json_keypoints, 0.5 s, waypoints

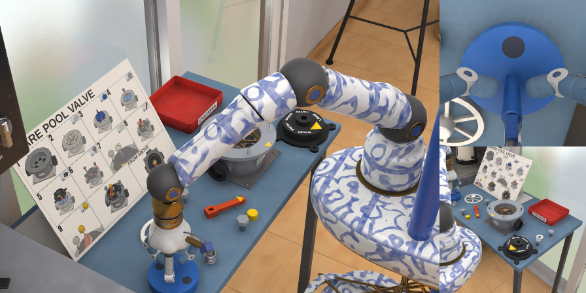R 377 477 44, 1 -1 -100, 51 86 0, 28, tips 0 -22 132, 19 11 133, -19 11 132. Base. Camera -188 1262 1195, 38 -66 -64, -87 -49 0
{"arm": {"points": [376.4, 478.3, 163.9, 364.8, 456.8, 44.0, 389.5, 498.1, 43.8], "thumb": [0.0, -22.4, 132.1], "index": [19.0, 11.0, 132.5], "middle": [-18.9, 10.9, 132.4]}, "base": [0.0, 0.0, 0.000]}

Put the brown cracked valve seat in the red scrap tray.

{"arm": {"points": [376.3, 475.3, 236.4, 363.0, 450.9, 116.5, 391.0, 497.9, 116.3], "thumb": [0.0, -25.4, 132.1], "index": [22.0, 13.1, 132.5], "middle": [-22.0, 12.9, 132.4]}, "base": [0.0, -0.1, 0.000]}
